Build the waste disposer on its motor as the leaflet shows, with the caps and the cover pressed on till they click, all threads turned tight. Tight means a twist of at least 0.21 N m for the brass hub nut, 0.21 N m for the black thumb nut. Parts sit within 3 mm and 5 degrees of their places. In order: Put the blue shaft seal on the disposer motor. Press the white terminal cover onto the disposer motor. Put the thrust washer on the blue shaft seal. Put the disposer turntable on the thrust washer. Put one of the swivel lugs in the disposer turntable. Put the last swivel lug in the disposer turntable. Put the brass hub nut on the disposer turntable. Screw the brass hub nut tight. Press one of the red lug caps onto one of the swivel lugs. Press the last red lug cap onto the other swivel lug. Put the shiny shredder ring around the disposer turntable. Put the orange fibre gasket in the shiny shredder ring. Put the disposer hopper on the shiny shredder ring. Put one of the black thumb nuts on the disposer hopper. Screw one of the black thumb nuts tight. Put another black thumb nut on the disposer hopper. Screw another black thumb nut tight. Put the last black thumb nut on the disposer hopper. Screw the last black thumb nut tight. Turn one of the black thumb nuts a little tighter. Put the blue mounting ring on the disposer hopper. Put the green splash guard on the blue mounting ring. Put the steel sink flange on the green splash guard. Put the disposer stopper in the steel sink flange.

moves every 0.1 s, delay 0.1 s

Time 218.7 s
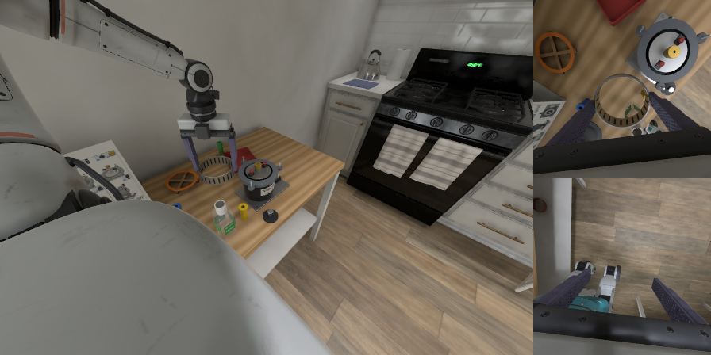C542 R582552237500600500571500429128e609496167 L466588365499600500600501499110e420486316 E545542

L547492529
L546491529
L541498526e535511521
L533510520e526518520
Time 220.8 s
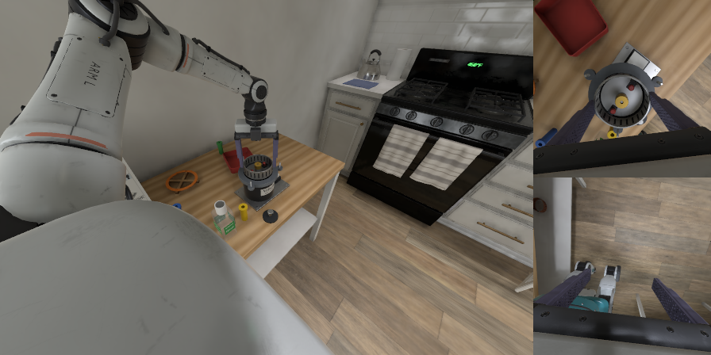C542 R582552237500600500571500429128e609496167 L496601383501600501600499499110e446500337 E545542

L500504500
L500503500
L500501500
hold
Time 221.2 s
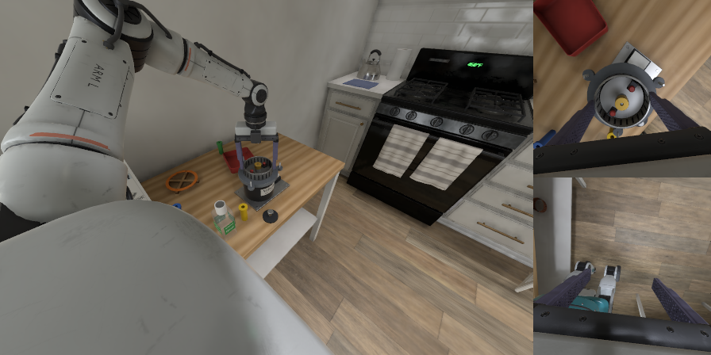C542 R582552237500600500571500429128e609496167 L496603383501600501600499499110e447501338 E545542

hold
L500501499
L500503500
L500505500
L500505500
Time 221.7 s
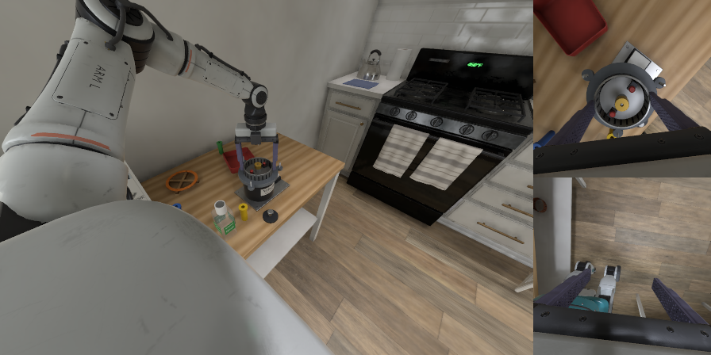C542 R582552237500600500571500429128e609496167 L496605383501600501600499500110e447501338 E545542

L500504500
L500502500
hold
L500501500500500499500
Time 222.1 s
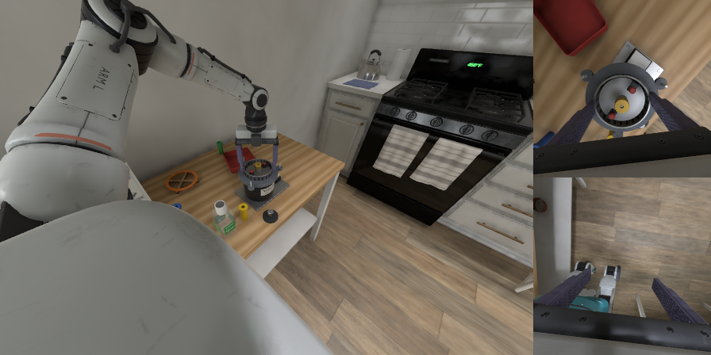C542 R582552237500600500571500429128e609496167 L496606384500600501600500500110e447502339 E545542

hold
hold
L500502500500500499510
L500502500500500499509
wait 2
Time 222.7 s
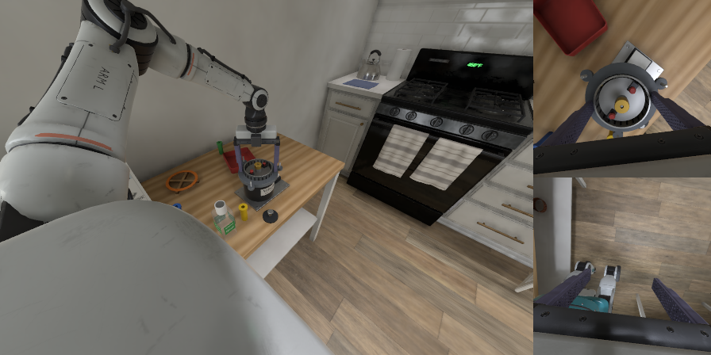C542 R582552237500600500571500429128e609496167 L496607384501600501600499500120e447502339 E545542

L500497500
L501492500
L500483500
L499471499
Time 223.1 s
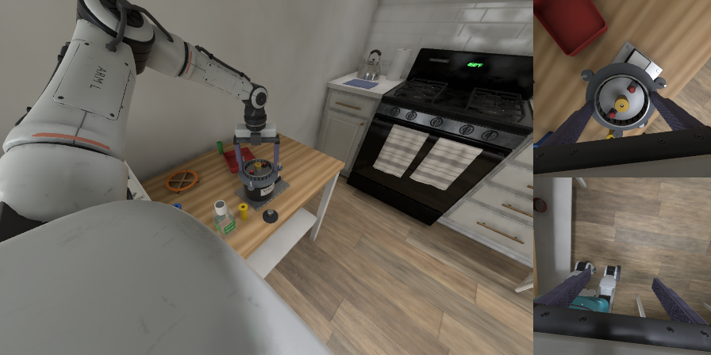C542 R582552237500600500571500429128e609496167 L496604383501600501600499499119e447502338 E545542

L491466498
L479468497
L466473495e468491485
L456479494
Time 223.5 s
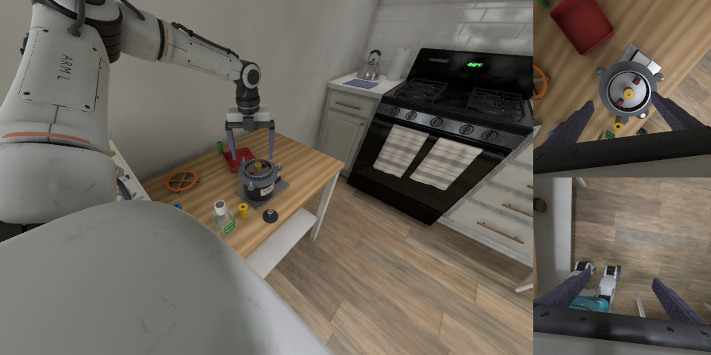C542 R582552237500600500571500429128e609496167 L490590383502600501600498499119e439497334 E545542

L451484493
L450486492
L450486492e464503478
L450485492499500502500
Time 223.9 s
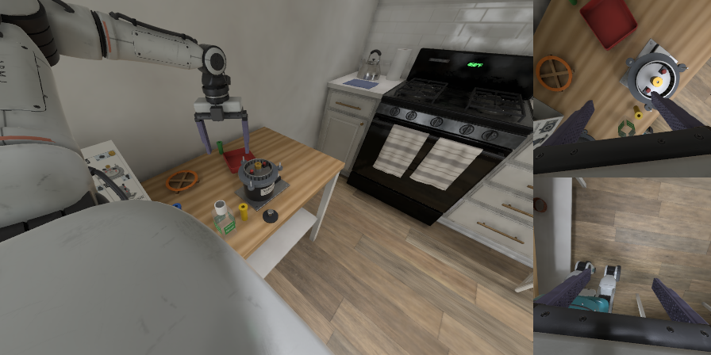C542 R582552237500600500571500429128e609496167 L469583379502600501600498499119e420498326 E545542

L449485492
L449485492
L449485493e482491473
L448484493
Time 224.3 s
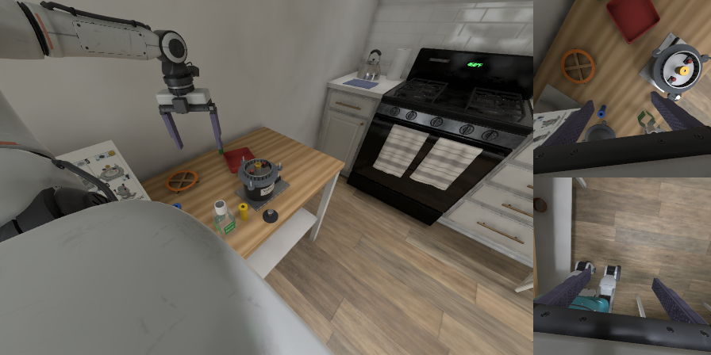C542 R582552237500600500571500429128e609496167 L447576376502600501600498499119e407498314 E545542

L448484492500499502500
L449485492
L450484493
L450484493
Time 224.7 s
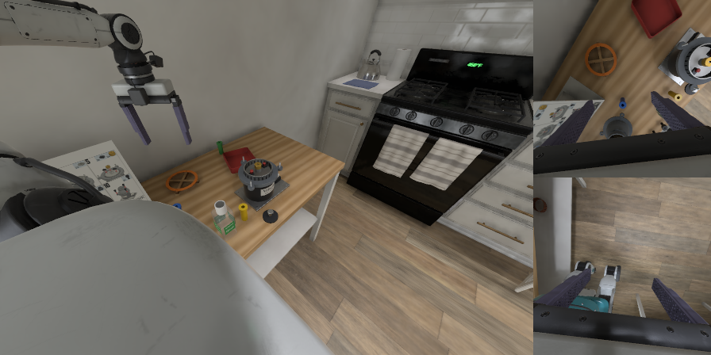C542 R582552237500600500571500429128e609497167 L427570373501600501600499500119e400495303 E545542

L450485492
L451485493
L458487494e498497491
L470491496
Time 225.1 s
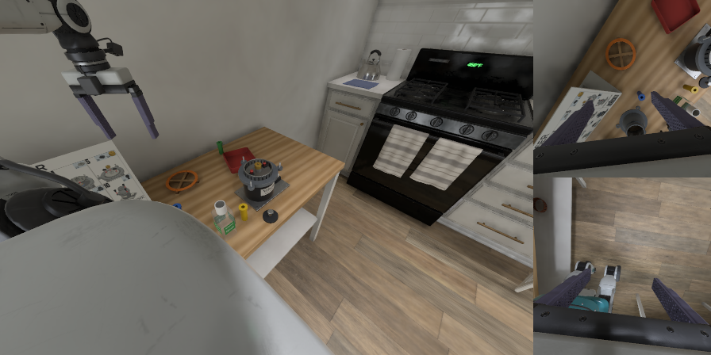C542 R582552237500600500571500429128e609497167 L403562370501600501600499500119e396495295 E545542

L483494497
L493498499
hold
hold
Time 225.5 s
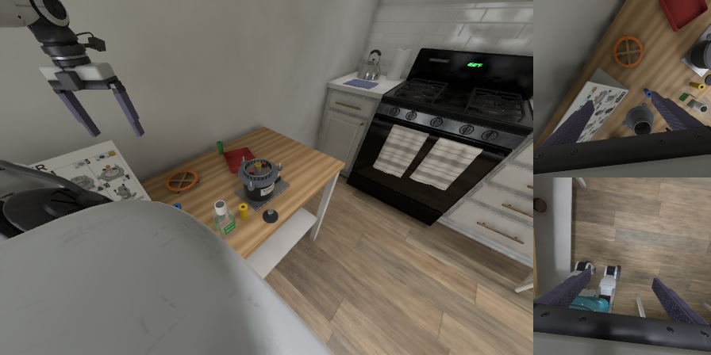C542 R582552237500600500571500429128e609496167 L396560368501600501600499500119e396495293 E545542

hold
hold
B501500500
B509500500
B522500499
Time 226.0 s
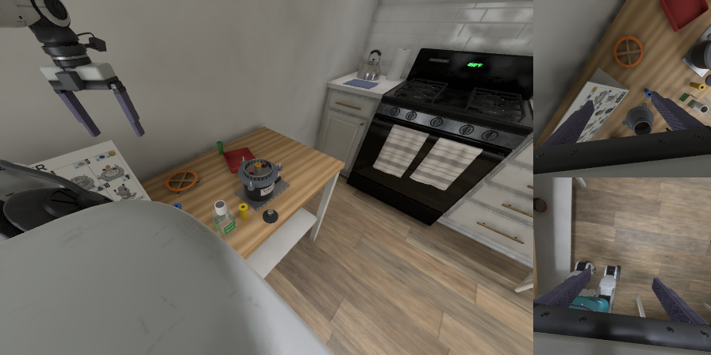C542 R582552237500600500571500429128e609496167 L396561369500600501600500500119e396495293 E545542

B537500499
L503501502499500501500 B548500499
B554500499
B555500498
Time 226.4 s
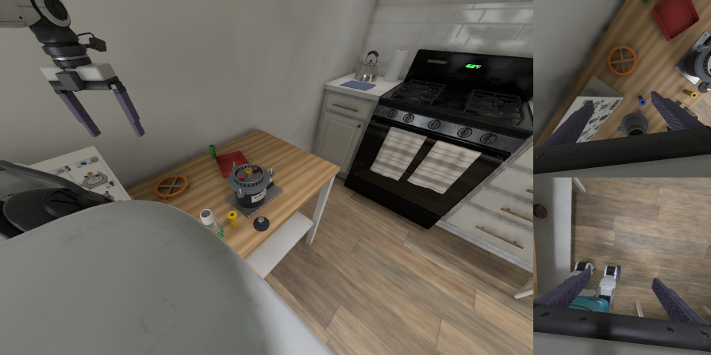C542 R582552237500600500571500429128e609496167 L396561369500600501600500500119e396495293 E545542

B551500498
B542500499
B529500500
L498499499 B513500500
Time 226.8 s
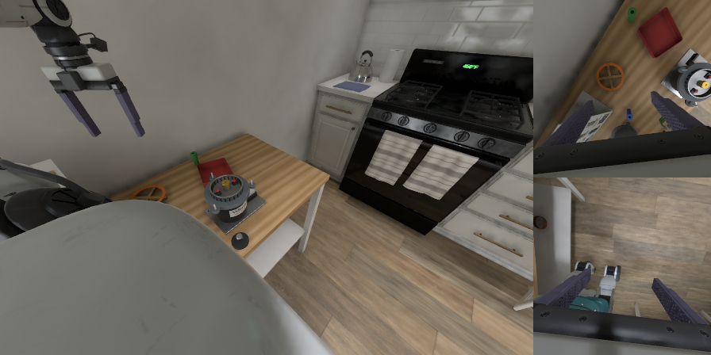C542 R582552237500600500571500429128e608496167 L396561368499600500600501500119e395494293 E545542

hold
hold
hold
hold
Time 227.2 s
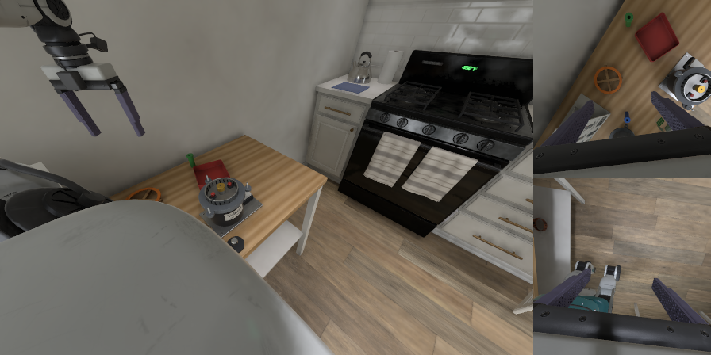C542 R582552237500600500571500429128e609496168 L396561369500600500600500500119e396495294 E545542

hold
hold
L498508501500500500460
L497518502500499500460
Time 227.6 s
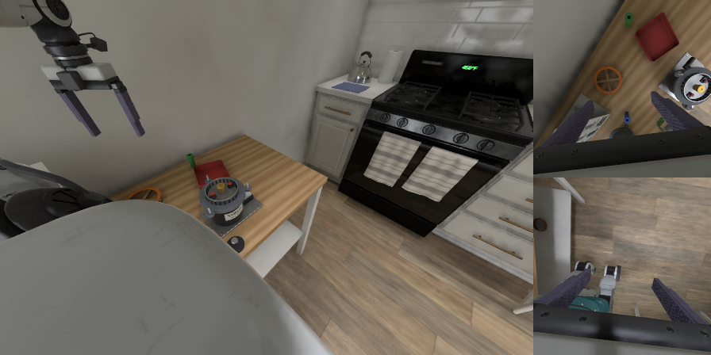C542 R582552237500600500571500429128e609496167 L396561369500600500600500500119e396495293 E545542

L496530502500499500460
L495541502500499500500
L497547501
L499548500500500500460
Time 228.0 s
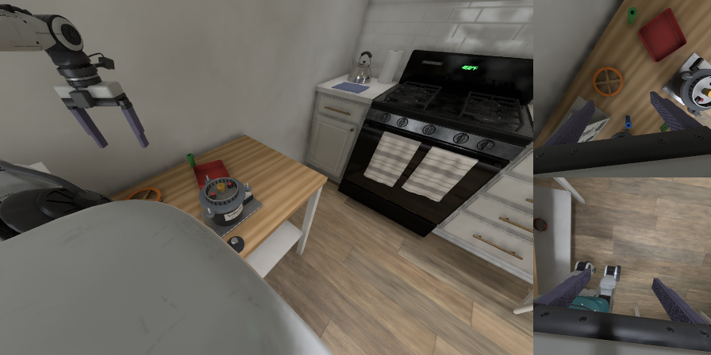C542 R582552237500600500571500429128e609496167 L395573369500600500600500501104e394499295 E545542

L501548500500500500460
L500548500501500500460e499510509
L499548500501500500460
L500548500500500500470
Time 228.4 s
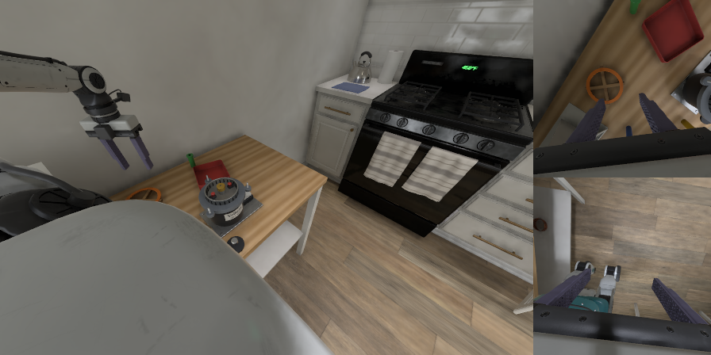C542 R582552237500600500571500429128e609496167 L394595370500600500600500502060e392505298 E545542

L500547501
L500544501
L500534500
L500522500
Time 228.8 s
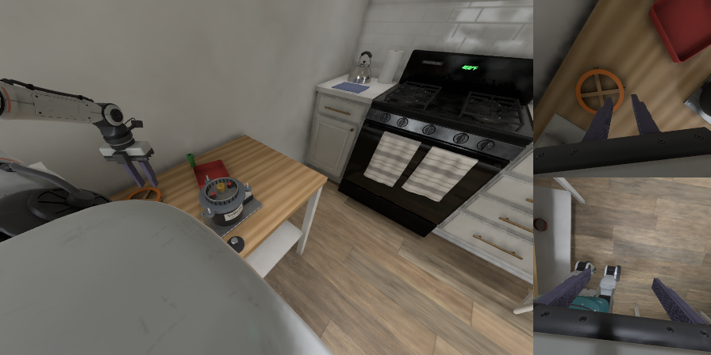C542 R582552237500600500571500429128e609496167 L395616370501600500600500501031e392512304 E545542

L500510500
hold
hold
hold
hold
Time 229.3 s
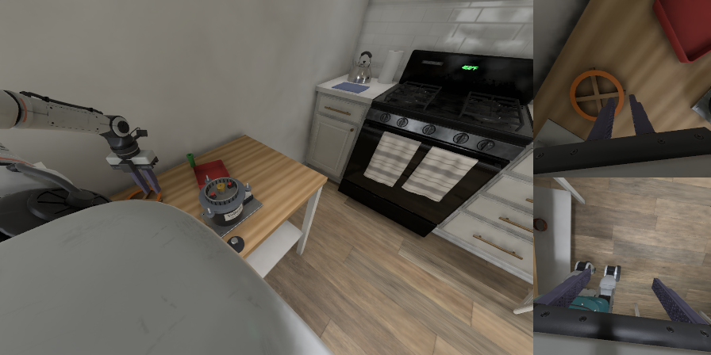C542 R582552237500600500571500429128e609496167 L394622370500600500600500502030e393514306 E545542

hold
hold
L499500499
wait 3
L500504500
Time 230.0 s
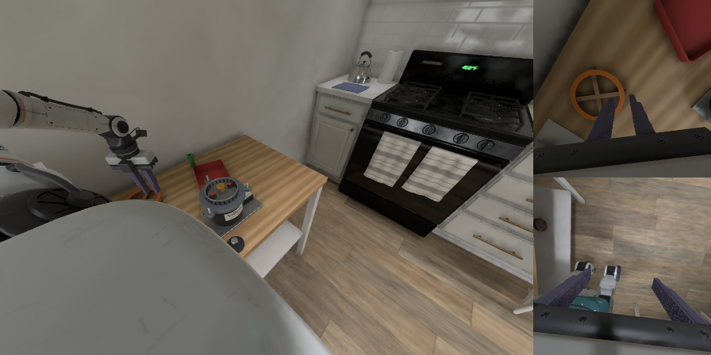C542 R582552237500600500571500429128e609496167 L394622369500600500600500502030e393514306 E545542

L500510500
L500517500
L499520501
L499520501
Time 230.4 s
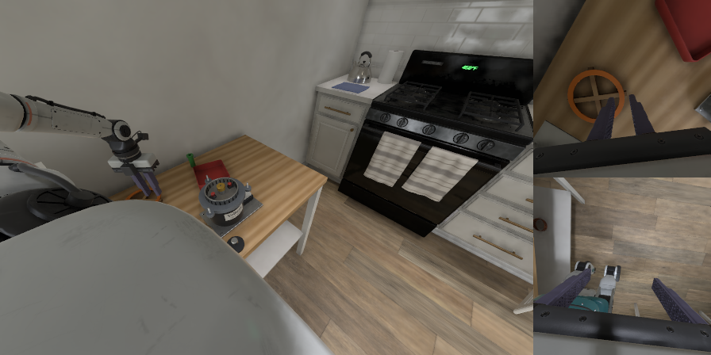C542 R582552237500600500571500429128e609496167 L394626369500600500600500502030e393516308 E545542

L500518501
L500512500
L500506500
hold
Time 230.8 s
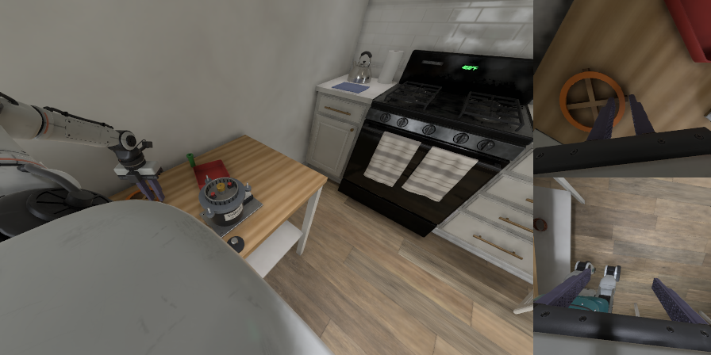C542 R582552237500600500571500429128e609496167 L394633370500600500600500502030e394519311 E545542

hold
hold
L500500501500500501470
hold
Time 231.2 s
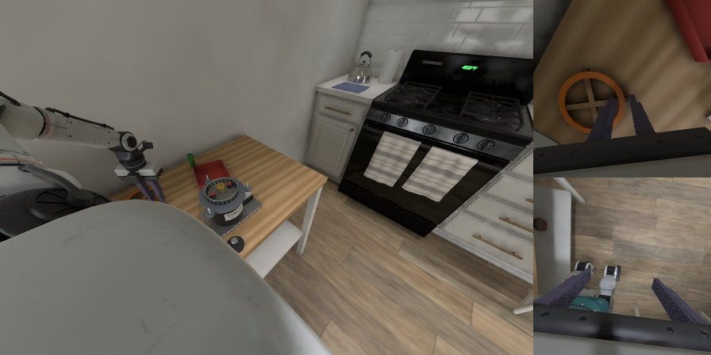C542 R582552237500600500571500429128e609496167 L394634370500600500600500502030e394520311 E545542

L500500500
hold
hold
hold
